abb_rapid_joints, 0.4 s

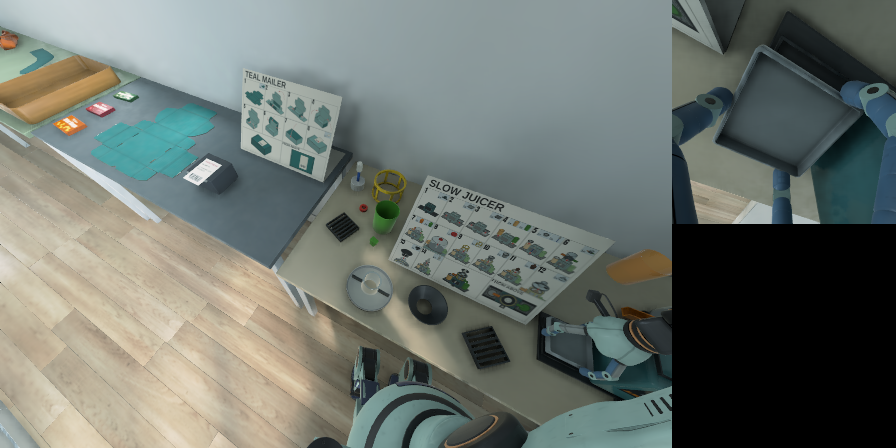R joints 54 29 117 16 29 37, 226 -351 816, -1 0 -100, -25 -97 0, 101, tips 0 -55 148, 54 28 147, -52 27 147. Torso joints 228. Base. Camera 42 226 1462, 52 12 -85, 23 -97 0
MoveAbsJ [53.6,29.1,117.5,16.0,28.9,37.2], vmax, fine, tool0;
g_MoveTo 100.7;
Set_thumb [0.0,-55.3,147.5];
Set_index [54.1,28.0,146.8];
Set_middle [-52.3,27.0,146.9];
Set_torso [228.2];
Set_base [0.0,0.0,0.0];

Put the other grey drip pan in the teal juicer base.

MoveAbsJ [54.4,32.3,114.8,17.4,28.4,34.7], vmax, fine, tool0;
g_MoveTo 85.9;
Set_thumb [0.0,-48.5,147.4];
Set_index [33.1,21.7,146.8];
Set_middle [-32.4,21.0,146.0];
